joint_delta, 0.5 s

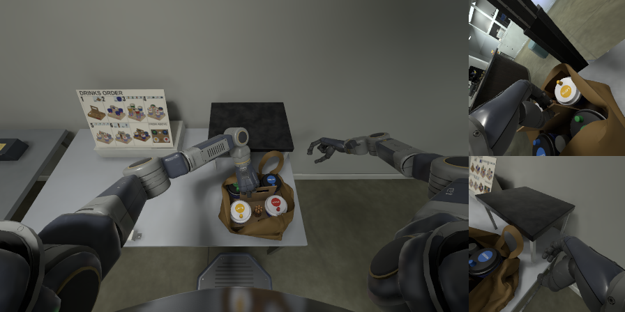R joints 50 71 -127 32 -11 55 115, 552 -358 210, -18 45 -87, 93 36 0, 32, tips 15 23 124, 24 70 125, 6 71 125, -10 40 66, -21 39 59. L joints -1 52 -73 47 87 -90 -133, 397 -52 198, 3 -21 -98, 99 15 0, 0, tips 16 -40 124, 26 -52 125, 7 -53 126, -10 -43 56, -22 -42 51. Torso joints 833. Base. Head 0 56. Camera 107 -3 881, 56 0 -83, 0 -100 0

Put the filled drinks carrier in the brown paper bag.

R567477513549503458651500t501500500i500500500m500500499r500500500l500500500 L502500500505499499503500t506464480i493518491m497520487r500501500l501501501 B500500500
